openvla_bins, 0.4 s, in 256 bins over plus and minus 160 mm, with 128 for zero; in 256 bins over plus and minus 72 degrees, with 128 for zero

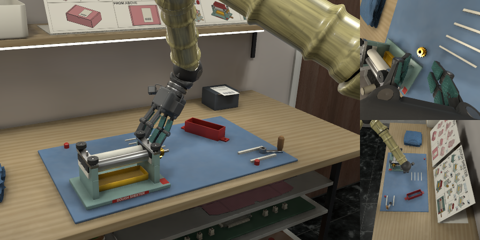R -89 49 1171, -49 87 0, 58 33 74, 52. Base. Camera 562, 3 -93 -37

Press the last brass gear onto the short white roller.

92 139 123 159 131 88 126 128 128 128
